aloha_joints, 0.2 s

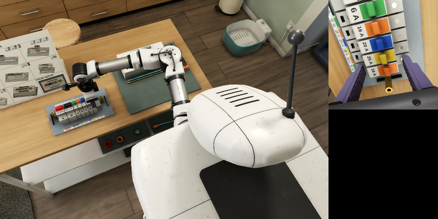R joints 20 94 -98 99 -87 81 -12, 694 254 69, 0 0 -100, 100 1 0, 62. Torso joints 644. Base. Camera 74 230 1118, 38 -24 -89, -40 -91 8
[0.343, 1.645, -1.718, 1.727, -1.521, 1.416, -0.210, 0.57, 0.644, 0.000, 0.000, 0.000]

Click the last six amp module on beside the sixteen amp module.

[0.368, 1.671, -1.691, 1.747, -1.495, 1.436, -0.217, 0.57, 0.644, 0.000, 0.000, 0.000]
